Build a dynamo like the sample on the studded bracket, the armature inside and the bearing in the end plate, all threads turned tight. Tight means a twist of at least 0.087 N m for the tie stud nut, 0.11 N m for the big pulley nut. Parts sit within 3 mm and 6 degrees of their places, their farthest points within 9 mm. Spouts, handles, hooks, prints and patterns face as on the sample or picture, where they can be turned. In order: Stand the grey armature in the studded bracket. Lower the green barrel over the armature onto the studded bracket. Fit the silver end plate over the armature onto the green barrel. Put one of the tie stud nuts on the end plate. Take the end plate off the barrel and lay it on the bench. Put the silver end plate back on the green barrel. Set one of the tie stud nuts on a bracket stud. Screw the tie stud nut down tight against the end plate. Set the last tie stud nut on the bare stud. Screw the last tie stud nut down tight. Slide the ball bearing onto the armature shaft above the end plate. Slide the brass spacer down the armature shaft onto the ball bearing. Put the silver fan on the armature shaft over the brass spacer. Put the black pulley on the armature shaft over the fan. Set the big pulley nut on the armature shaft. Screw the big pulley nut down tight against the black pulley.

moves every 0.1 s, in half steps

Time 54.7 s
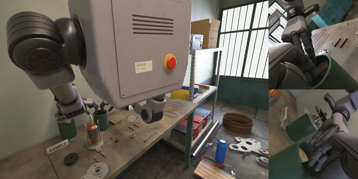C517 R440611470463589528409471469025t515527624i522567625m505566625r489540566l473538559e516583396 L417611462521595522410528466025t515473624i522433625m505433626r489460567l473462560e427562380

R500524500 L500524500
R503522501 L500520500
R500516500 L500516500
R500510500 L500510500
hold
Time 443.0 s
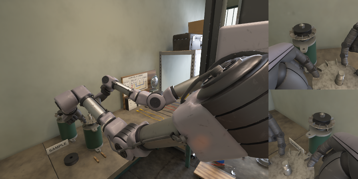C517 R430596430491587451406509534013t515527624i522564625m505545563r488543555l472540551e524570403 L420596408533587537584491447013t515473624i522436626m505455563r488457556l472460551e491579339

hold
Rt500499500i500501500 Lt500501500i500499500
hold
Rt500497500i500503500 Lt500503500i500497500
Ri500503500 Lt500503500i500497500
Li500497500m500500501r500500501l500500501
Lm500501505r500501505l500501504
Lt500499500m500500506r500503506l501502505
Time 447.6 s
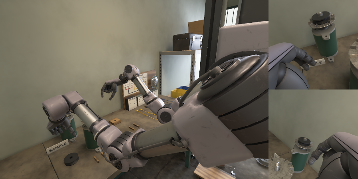C517 R455572437461590479411469533022t515521624i523572625m505544574r489540566l473537560e536587397 L408603388519596521585495447083t515501625i525403626m505403625r489460566l473462559e487582332

R602476525533502536500 L456594426481502519500l500500501
R603474527536502537500 L454596425479500520500t500501500
R600476526535502535500 L461586432483500518500r500500499
R597478525533502536500 L468572442483500515500
R589480523530500534500 L475552459488500512500
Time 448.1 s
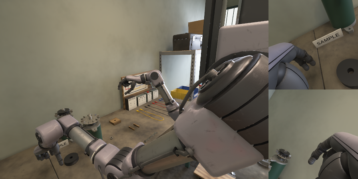C517 R479565445434575506428434520022t515521624i523572625m505544574r489540566l473537560e565604400 L397625370505600505585499447085t515503625i525403625m505403625r489460566l473462560e487589322

R574484518524500528500 L486532476492500507500
R550488514517500520500 L492514491
R531492509512500512500
R514496503506500506500
hold
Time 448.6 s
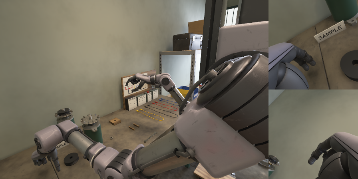C517 R489562448425565515436424511022t515521624i523572625m505544574r489540566l473537560e589607408 L396628368503600503585499447085t515503625i525403625m505403625r489460566l473462560e487589320

L500500500
hold
B500500499
B499498489
B497496473
R502500503 B495494460
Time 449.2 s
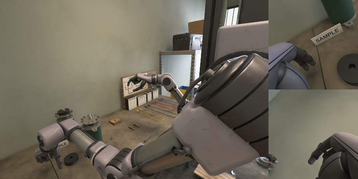C517 R493562450425564517437423514022t515521624i523572625m505544574r489540566l473537560e592607408 L397628374503600503583499444085t515503625i525403625m505403625r489460566l473462560e488589323

B495494459
B497496472
hold
hold
hold
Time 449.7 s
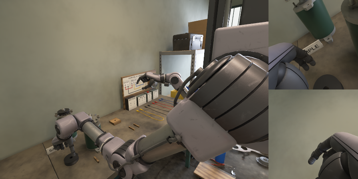C517 R506562458427564523438424519022t515521624i523572625m505544574r489540566l473537560e601607407 L404628389503600503578499437085t515503625i525403625m505403625r489460566l473462560e490589331

hold
hold
hold
hold
L500510500
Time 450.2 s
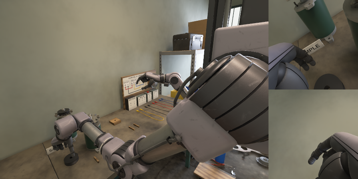C517 R506562458427565523438424519022t515521624i523572625m505544574r489540566l473537560e601607407 L404628389503600503578499438085t515503625i525403625m505403625r489460566l473462560e490589331

L500524500
L500542500
L500550500
L500550500
L500540500
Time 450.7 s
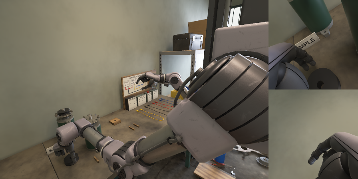C517 R506562458427565523438424519022t515521624i523572625m505544574r489540566l473537560e601607407 L404638389503600503578499437085t515503625i525403625m505403625r489460566l473462560e490590330

L500526500
L500512500
L500506500
hold
hold
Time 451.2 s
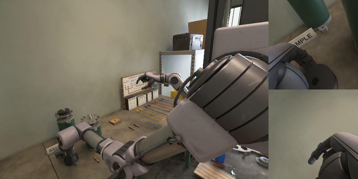C517 R506562458427565523438424519022t515521624i523572625m505544574r489540566l473537560e601607407 L404642389503600503578499438085t515503625i525403625m505403625r489460566l473462560e490590330

Li500502500m500502500
Lt500496500i500505500m500505500
Lm500505500
Li500505500m500505500
Lt500497500i500505500m500505500
Lt500497500i500505500m500505500
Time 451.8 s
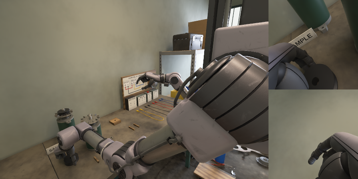C517 R506562458427565523438424519022t515521624i523572625m505544574r489540566l473537560e601607407 L404642389503600503578499438072t515498625i524411625m505411625r489460566l473462560e490590330

Lt500497500i500505500m500505500
Lt500497500i500505500m500505500
Lt500497500i500505500m500505500
Lt500497500i500499500m500505500
Lt500502500i500499500m500505500
Lt500497500i500503500m500502500l500500499
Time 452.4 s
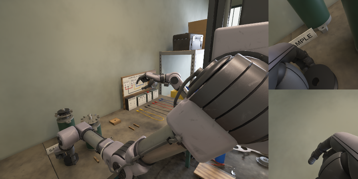C517 R506562458427565523438424519022t515521624i523572625m505544574r489540566l473537560e601607407 L404642389503600503578499438064t515495625i524414625m505418625r489460566l473462560e490590330

Lt501485500i499509500m500506499r500500498l500500498
Lt501473497i499514499m500511497r500500497l500500497
Lt502470497i499514499m500513497r500500497
Lt502470495i499515498m500515496r500500497l500500498
Lt502471496i499516498m500516496r500500497l500500498
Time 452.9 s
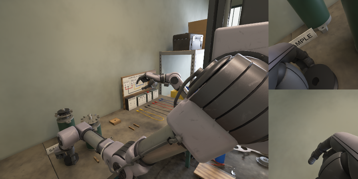C517 R506562458427565523438424519022t515521624i523572625m505544574r489540566l473537560e601607407 L404642389503600503578500438059t514492625i524417625m505419625r489460562l473462557e490590330

Lr500500497l500500498
L500500500t503472496r500499497l500500498
hold
L500498500r500499498l500499498
L500494500
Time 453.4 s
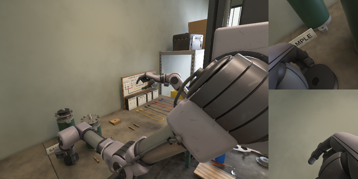C517 R506562458427565523438424519022t515521624i523572625m505544574r489540566l473537560e601607407 L404642389503600503578500438058t514492624i524417625m505419625r488459558l473462554e490590330

L500484500r500499498l500499498
L499468503500502500500
L500444504501508502500
L502422508500514500500r500499499l500499499
L506400513500524500500
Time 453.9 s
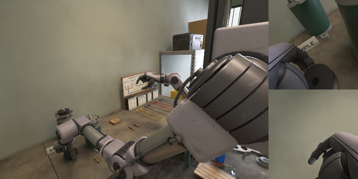C517 R506562458427565523438424519022t515521624i523572625m505544574r489540566l473537560e601607407 L405632390503600503575500434058t514492624i524417625m505420625r488458556l472461552e490590330

L507386519500534500500
L508376521500540500500
L511372522500542500500
L512368521500544500500
L513372522499544498500
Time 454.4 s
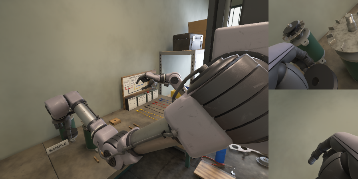C517 R506562458427565523438424519022t515521624i523572625m505544574r489540566l473537560e601607407 L408602395503600502549500413058t514492624i524417625m505420625r488457555l472460551e482581335

L516380530499544498500
L522398540499544498500
L535426558500544500500
L542462570502542499500
L547496574502538499500
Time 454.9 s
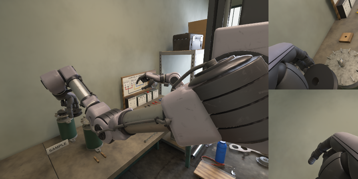C517 R506562458427564523438424519022t515521624i523572625m505544574r489540566l473537560e601607407 L415580407503600500512500401058t514492624i524417625m505420625r488457555l472460551e476564344

L544514569500532500500
L534520552500522500500
L520514533500514500500
L506506513
hold
